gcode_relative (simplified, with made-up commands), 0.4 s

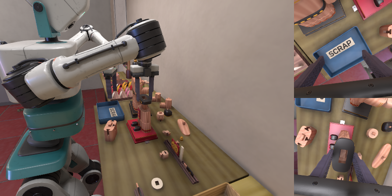R 429 -8 200, 0 0 -100, 100 2 0, 55. L 297 218 157, 0 0 -100, -39 -92 0, 110. Base. Camera 199 -684 518, 31 86 -41, 94 -33 1

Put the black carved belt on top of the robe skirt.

T1 G91 G1 X-0.2 Y0.9 Z-6.0 A0.0 B0.0 C0.6 S45.3
